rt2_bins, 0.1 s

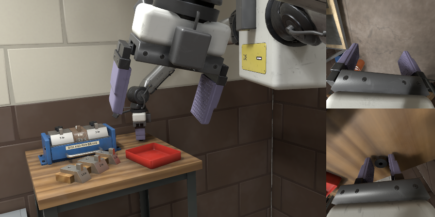R 424 -469 23, 0 0 -100, 5 -100 0, 37. L 328 452 310, 28 -16 -95, -93 -30 -23, 94. Base. Camera 327 812 371, 0 -98 -18, -100 1 -5

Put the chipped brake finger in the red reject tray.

0 130 129 140 123 125 123 156 128 128 128 128 128 128 0 128 128 128
